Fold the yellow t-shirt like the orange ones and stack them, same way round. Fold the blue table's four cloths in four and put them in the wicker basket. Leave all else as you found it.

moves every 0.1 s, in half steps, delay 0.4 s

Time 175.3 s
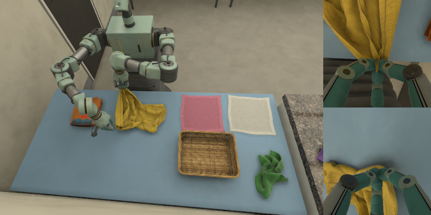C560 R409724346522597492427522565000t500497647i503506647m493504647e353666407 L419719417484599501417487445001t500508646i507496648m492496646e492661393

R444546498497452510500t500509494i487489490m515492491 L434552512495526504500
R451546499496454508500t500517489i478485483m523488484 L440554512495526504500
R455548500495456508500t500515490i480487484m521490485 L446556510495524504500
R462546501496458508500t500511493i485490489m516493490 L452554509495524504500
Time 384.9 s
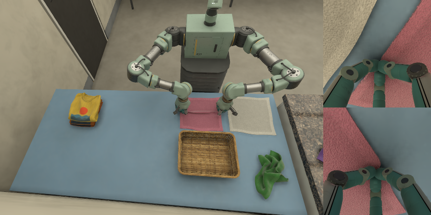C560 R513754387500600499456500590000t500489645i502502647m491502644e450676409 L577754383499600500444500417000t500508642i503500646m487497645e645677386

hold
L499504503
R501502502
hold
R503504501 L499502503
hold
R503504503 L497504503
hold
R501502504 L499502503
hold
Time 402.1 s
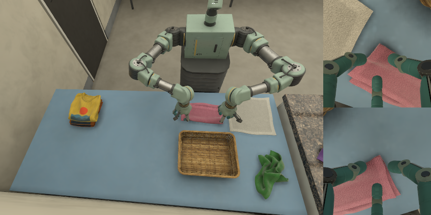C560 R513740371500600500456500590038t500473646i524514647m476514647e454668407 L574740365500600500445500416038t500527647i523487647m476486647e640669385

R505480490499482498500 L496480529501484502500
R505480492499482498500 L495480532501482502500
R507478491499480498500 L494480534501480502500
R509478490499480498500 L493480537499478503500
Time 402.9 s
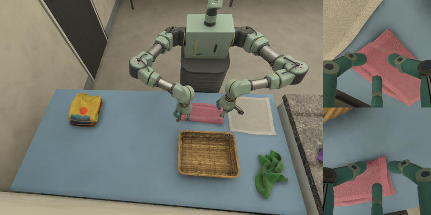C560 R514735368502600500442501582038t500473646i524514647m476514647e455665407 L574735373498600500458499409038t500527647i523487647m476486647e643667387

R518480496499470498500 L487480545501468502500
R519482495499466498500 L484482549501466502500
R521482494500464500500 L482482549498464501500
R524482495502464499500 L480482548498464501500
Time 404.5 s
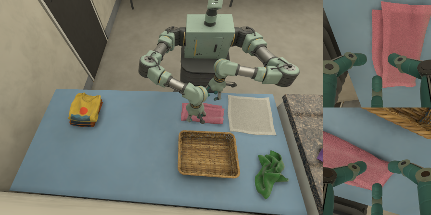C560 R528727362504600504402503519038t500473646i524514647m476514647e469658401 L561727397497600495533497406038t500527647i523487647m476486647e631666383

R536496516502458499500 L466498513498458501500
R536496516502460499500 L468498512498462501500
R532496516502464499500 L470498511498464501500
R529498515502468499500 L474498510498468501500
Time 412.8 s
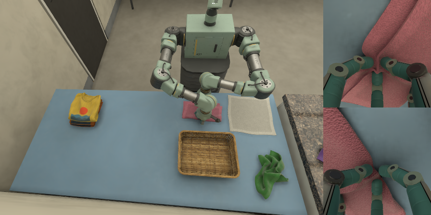C560 R543753369501600509407504463015t500483646i510505647m484509647e483674394 L547753396498600491578496438013t500514648i513493647m487493648e614688380

Ri496498499 L501502502t500480490i477513484m525514484
Rt500512494i485492489m517492491 Lt500470481i466519469m536520470
Rt500524487i473485475m530484479 L501502502t500468477i464520463m538521464
R498502501t500531480i467481463m537480468 L501504504i464521464
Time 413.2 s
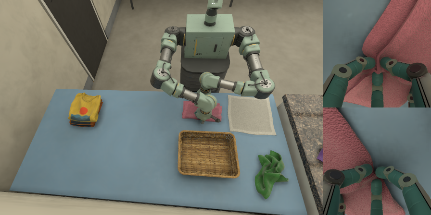C560 R543753369501600509407504463011t500483647i505502647m483508647e483674394 L547753397498600491578496438012t500514647i510494648m486493648e614688380

R501500502t500526482i471484468m532482472 Lt500470478m537521465
Ri473484470 L500502504
R501502502t500518487i496496497m515483483
Rt500512492i506503512m500492501
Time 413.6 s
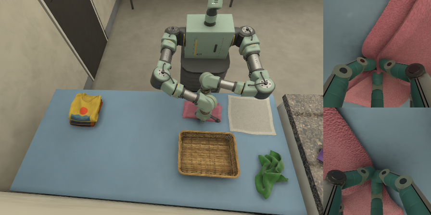C560 R543754369501600509407504463001t500489644i497498642m490505644e483674394 L547753396498600491578496438006t500511646i508495646m490494646e614688380

R501498502t500489510i530517533m475506523 L501498502
Rt500495511m476505522
Rm479503518
Rm488497509
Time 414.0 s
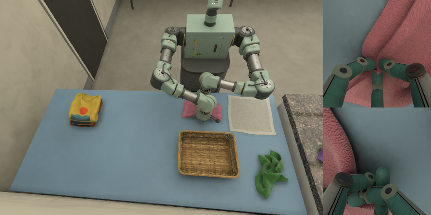C560 R543754369501600509407504463023t500505636i471482615m519497624e483674394 L547753396498600491578496438005t500511646i508495646m490495646e614688380

Rt500503499m492494505
R499500503t500509495i508505507m497492500
Rt500521487i495497496m510484487
Rt500531476i485491482m521478472
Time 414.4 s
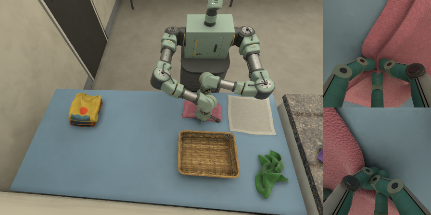C560 R543754369501600508407504463003t500497648i485491636m507506642e483674394 L547753396498600491578496438005t500511646i508495646m490495646e614688380

Rt500532473i484490479m523476469
Rt500526478i490494487m515479478
Rt500519484i499499500m507484488
Rt500516487i506503511m502487495
Ri506504510
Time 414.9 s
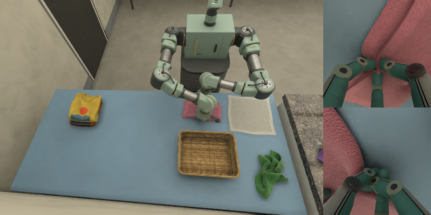C560 R543754369501600508407504463012t500504645i479488630m514504637e483674394 L547753396498600491578496438005t500511646i508495646m490495646e614688380

Rt500516486i505503508m503487493
Rt500517485i505502506m503486491
Rm503486491
hold
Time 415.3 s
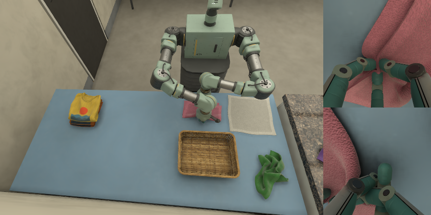C560 R543754369501600509407504463031t500512639i469482618m524498628e483674394 L547753396498600491578496438005t500511646i508495646m490495646e614688380

hold
Rt500516486
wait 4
Rt500516485
Ri505503507
hold
hold
Rt500516487
Rt500515487
Rt500513490i506503507m503489493
R501494502500498500500t500504494i516509515m495494501
R501490502500496500500t500483503i537521525m474506513
R501484502500494500500t500469507i548527528m458515518
R500482500500494500500t500467507i550529527m464514515
R500480500499492498500m472510508
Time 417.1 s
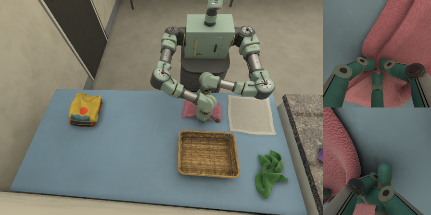C560 R543754369501600509407504463032t500512639i469482618m524498628e483674394 L547753396498600491578496438005t500511646i508495646m490495646e614688380

R500478500499490498500t500489500i521513507m485502502
R498478501499490498500t500468503i487493495m510489495
R498478501500488500500t500475503i468482482m529480483
R498478501502488499500t500496500i459476468m539476469
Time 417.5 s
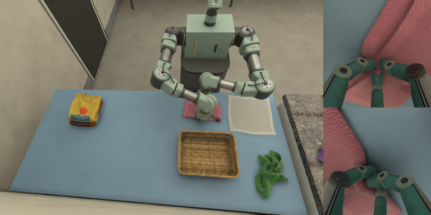C560 R543753369500600509408504461003t500489645i493495634m498509642e483673394 L547753396498600491578496438005t500511646i508495646m490495646e614688380

R500478500502484499500t500516495i469482474m531482474
R500480500501476497500t500486497i514514508m486513507
R500480500499466496500t500488499i519523510m483520509
R499482498499456496500t500496500m483520508
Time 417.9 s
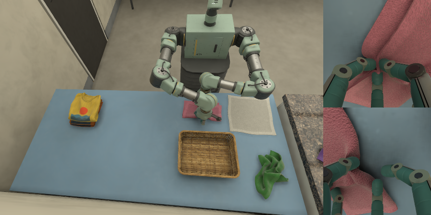C560 R543750369501600508410504456025t500455650i507504641m492505642e482671395 L547753396498600491578496438005t500511646i508495646m490495646e614688380

R499482498499452496500t500511499
R500484500500450496500t500511499
R500484500500450496500t500512499
R500484500500450496500t500512500i501500500
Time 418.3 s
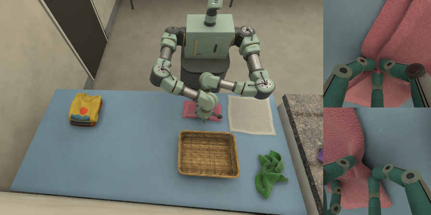C560 R543747368501600509416506445032t500450647i510503643m488504643e483669395 L547753396498600491578496438005t500511646i508495646m490495646e614688380

R500486500498452494500t500511500
R500486500498454494500t500510497i484491493m516491493
R501488502499456496500t500502500i501500500m499500500
R500490500499460496500t500500501i503501501m497501501
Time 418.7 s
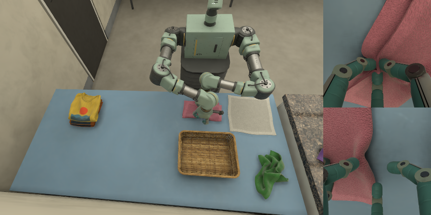C560 R543744368501600509434507425044t500463646i522513646m477513647e483666395 L547753396498600491578496438005t500511646i508495646m490495646e614688380

R501492502501462497500
R500494500500466496500
R500494500501468497500m499501500
R500496500499472498500
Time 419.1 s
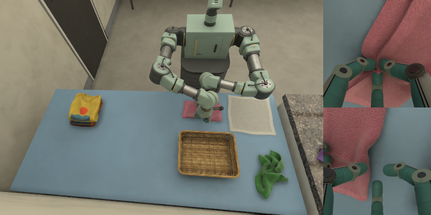C560 R543742367501600509456508411024t500475645i515509643m485509644e483665395 L547753396498600491578496438005t500511646i508495646m490495646e614688380

R501496502499476498500
R501496504499484498500
hold
hold
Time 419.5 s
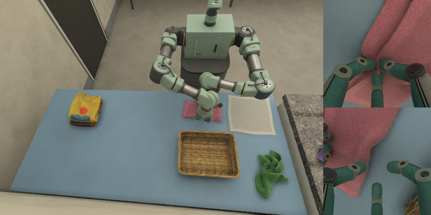C560 R543742367501600509475509404037t500473647i523513646m477513647e483664396 L547753396498600491578496438005t500511646i508495646m490495646e614688380

hold
R500502506 L501498502498500501500
R502508510 L500498504496500501500
R502516516 L500496504494500500500
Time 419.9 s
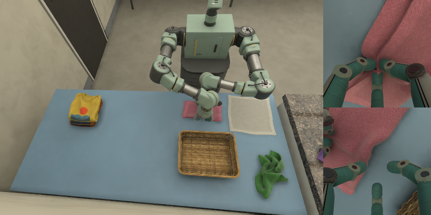C560 R543741367501600509485509402037t500473647i523513646m477513646e483664396 L547753396498600491578496438005t500511646i508495646m490495646e614688380

R503520518502500499500 L500496504492500501500
R503524520 L500496504489500500500
R503524518 L500496506
R504526516 L500496506492498501500
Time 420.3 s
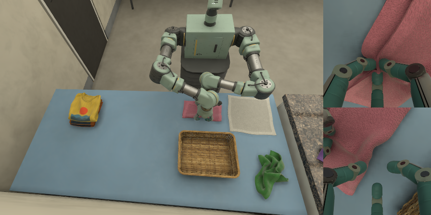C560 R543742368501600509486509401037t500473647i523513646m477513646e483664396 L547753396498600490578496438005t500511646i508495646m490495646e614688380

R502526512
R502526510
R501524508 L501498502500500500500
R500522506
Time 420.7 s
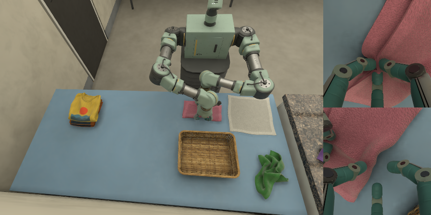C560 R544746371502600510486510402037t500473647i523513646m477513646e483666395 L547753397498599486578493438005t500511646i508495646m490495646e613687380

R500518504
hold
R501504502
hold
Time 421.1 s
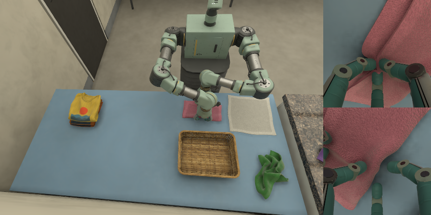C560 R544750372502599510486510402037t500473647i523513646m477513646e483669395 L547753397498599484579492439005t500511646i508495646m490495646e612687380

hold
hold
hold
R501502502
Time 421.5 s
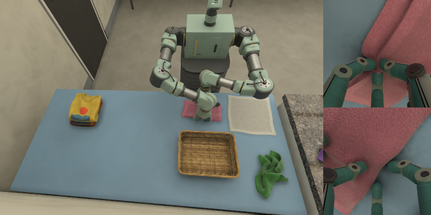C560 R544753372502599510486510402037t500473647i523513646m477513646e483671395 L547753397498599485579492439005t500511646i508495646m490495646e612687380

R501504502
R499508503
R499508503
R499508503
R501508502
R501508502501500502500
Ri500501500
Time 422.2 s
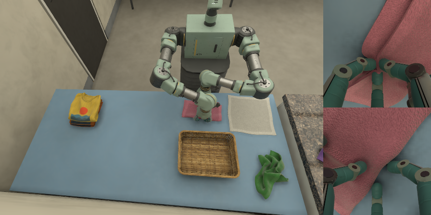C560 R544753372502599510486510402037t500473647i523513646m477513646e483671394 L547753397498599485579492439005t500511646i508495646m490495646e612687380

hold
hold
Rt500504500i497499501m503499501
R499506503t500505500
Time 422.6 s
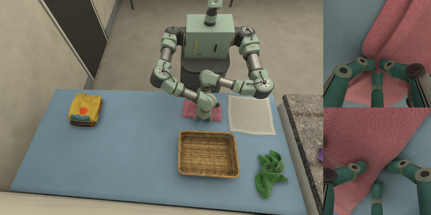C560 R544754372502599510485510402036t500473647i523512646m477513646e483672394 L547753397498599484579492439005t500511646i508495646m490495646e612687380

R500504504i496498500m504498500
Rt500505500i496498500m505498500
Rt500505500i496498500m505498500
Rt500501500i496498500m504498500
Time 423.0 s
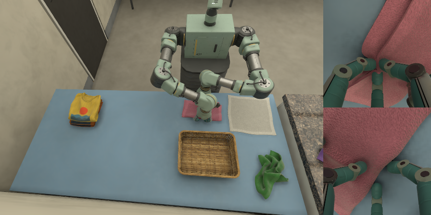C560 R544754372501599510486510402035t500475647i522512646m478512646e484672394 L547753397498599485579492439005t500511646i508495646m490495646e612687380

R498504501t500499500i496498500m504497500
Ri496498500m504497500
Ri496498500m504497500
Ri496498500m505498500
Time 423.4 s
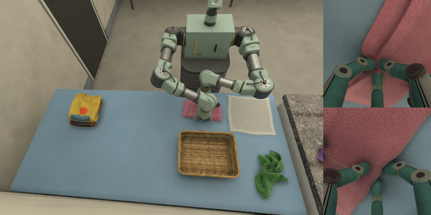C560 R544754372501599511486511402026t500478647i518510646m482511647e484672394 L547753397498599485579492439005t500511646i508495646m490495646e612687380

Ri496497500m505498500
Ri495497500m505497500
Ri495497500m505497500
Ri494497499m506497499
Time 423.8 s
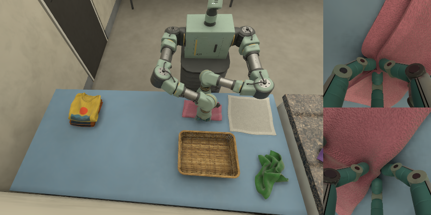C560 R544754372501599511486511402020t500477646i514508647m486508647e484672394 L547753397498599485579492439005t500511646i508495646m490495646e612687380

Ri494497499m506497499
Ri493497499m507497499
R499504503m507497499
Rt500507498i490496495m510495495
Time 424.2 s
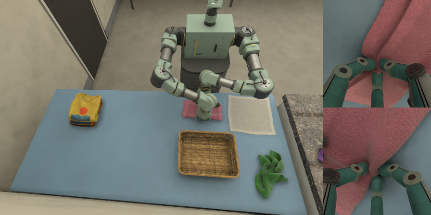C560 R544754372501599510486510402014t500477647i510505648m490505648e484672394 L547753397498599485579492439005t500511646i508495646m490495646e612687380

R500504504t500520491i475488481m524487481
Rt500531483i464481466m536481466
Rt500531481i462481462m537480462
Ri465482465m535482465
R498504501
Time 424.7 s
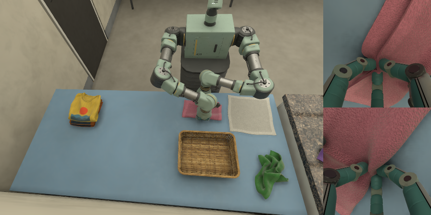C560 R544754372501599510486510402011t500477647i508503648m492503648e484671394 L547753397498599485579492439005t500511646i508495646m490495646e612687380

hold
hold
R498504501
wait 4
R498506501
hold
R498504501
hold
hold
hold
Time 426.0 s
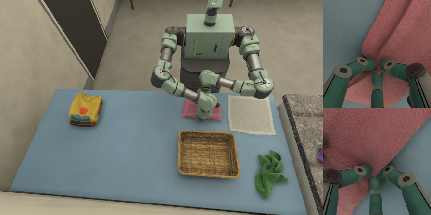C560 R544754372501599511486511402001t500483645i505500645m495500645e483672394 L547753397498599484579492439005t500511646i508495646m490495646e612687380

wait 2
R498488501 L501486502
R498472501t500527483 L501470502
R498452501 L501452502
R500436500 L499442503
R501424502 L500432504
R500416500500502500500 L501424502500502500500
R498406501500508500500 L503410501500508500500
R494398500500516500500 L506400500500516500500
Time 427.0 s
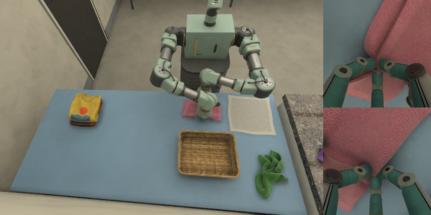C560 R544750372501599511486511402001t500483645i505500645m495500645e483670395 L547748397497599485579492439005t500511646i508495646m490495646e612685380

R489398500500524500500 L510398498500524500500
R485406501500530500500 L514404497500530500500
R483420500500536500500i465482464 L515420494500536500500i465521465
R481434501500542500500 L515434490500540500500
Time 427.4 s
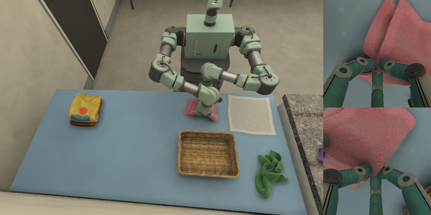C560 R544737372501599510484510402001t500483645i505500645m495500645e482662396 L547736397497599485577492437005t500511646i508495646m490495646e613677380

R479446501500546500500 L517448487500546500500
R477456502500548500500 L518456485500548500500
R478464504500548500500 L518466485500548500500
R477472507500550500500 L515472484500548500500
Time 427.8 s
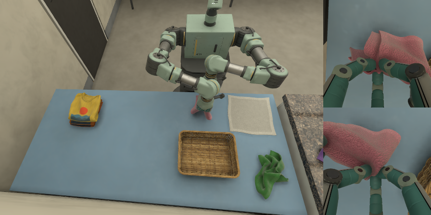C560 R542724372503599510471510405001t500483645i505500645m496500645e480653399 L549723396495599485568492427005t500511646i508495646m489495646e617665381

R478480508500550500500 L515480482500550500500t500471479
R478484508500550500500 L514482480500550500500
R478486510500550500500 L514486480498550501500
R481488511500550500500 L512488481498550501500
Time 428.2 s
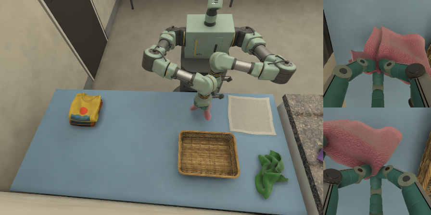C560 R538716372506599509445510417001t500483645i505500645m496500645e475649402 L551715393491599487544493411005t500510646i507494646m489496646e623660383

R482490515500550500500 L511490479498550501500
R484492515500550500500 L509492479499550498500
R486494514500548500500m534483465 L507494478500548500500
R488496513500546500500 L505496479500548500500
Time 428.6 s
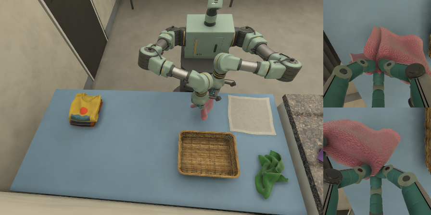C560 R535714373508599507424511436001t500483645i506499645m496500645e471648404 L553713390487599490519492402005t500510645i506494646m488496646e629659384

R490498512500546500500 L504498477500546500500
R492498512500544500500 L504498477500544500500
R492498514501542502500 L502498478500542500500
R492498514501540502500 L503496480500540500500
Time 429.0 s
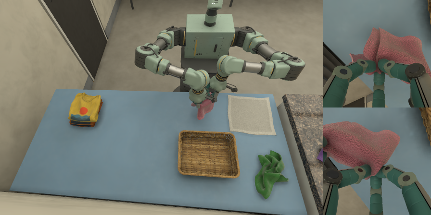C560 R532713375510599505410511458001t500483645i506499646m497500645e466648406 L555712386485599493492492401005t500510645i505493646m488497646e632658385

R494496513500538500500 L501496480498538501500
R496496512500536500500 L501496480498536501500
R496496512500532500500 L500498483498532501500
R498498511500528500500 L501498485500528500500
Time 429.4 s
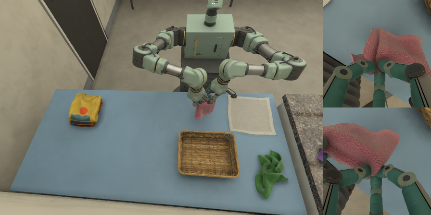C560 R531713376510599502402510481001t500483644i506499646m497500645e463648408 L555712382484599498468493406005t500510645i505493645m487498646e634658386

R497498510500526500500 L499498485500524500500
R499498509500522500500 L500498487500522500500
R498498507
hold
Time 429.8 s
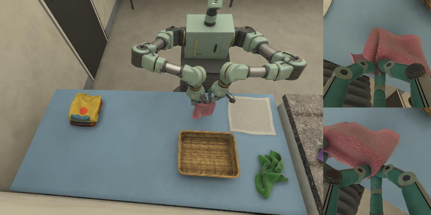C560 R530713378510599500401510501001t500483644i507499646m497500645e462648409 L555712379484599500450492414005t500510645i504493645m487498646e634658386

hold
hold
hold
hold
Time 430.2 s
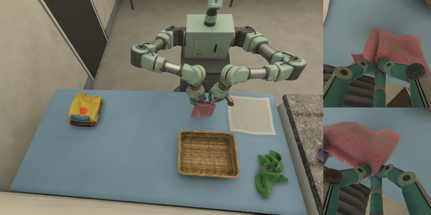C560 R530713379510599499401510512001t500483644i507499646m497500645e461648409 L555712377484599502441492420005t500509645i504493645m486498646e634658386

hold
hold
hold
hold
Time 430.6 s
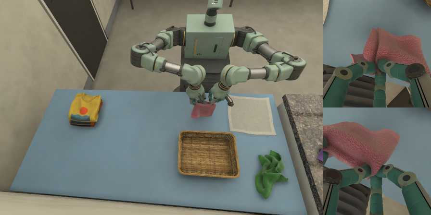C560 R530713379510599499401510512001t500483644i507499646m497500645e461648409 L555712377484599502441492420005t500509645i504493645m486498646e634658386

R499498492498500501500 L501498491497500499500
R499498481494502500500 L500498478496500500500
R498498467492502501500 L499498464493500498500
R498498456490502502500 L500500455491502499500
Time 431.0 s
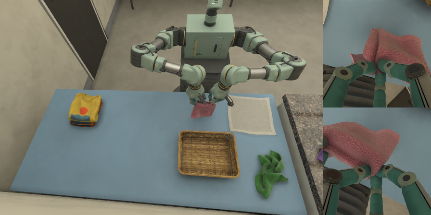C560 R530713379510599499401510512001t500483644i507499646m497500645e461648409 L555712377484599502441492420005t500510645i504493645m486498646e634658386

R499498447490500502500 L499500447489502500500
R499500441487500500500 L502502442487502500500
R500502436487500500500 L501502435485500501500
R498502432485500501500 L502504431485500499500
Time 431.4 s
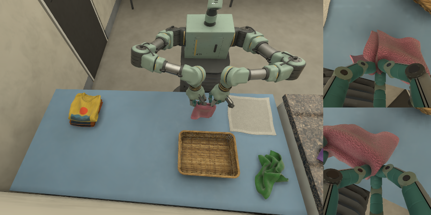C560 R530713375510599497401510512001t500483644i507499646m497500645e461648409 L555712373484599500441490420005t500510645i504493645m486498646e633658386

R499502428484500502500 L500504425483500500500
R497504424481500501500 L499506423481500501500i470523467
R497506424481500501500 L499508423481500501500
R497508424479500501500 L499510423479500501500
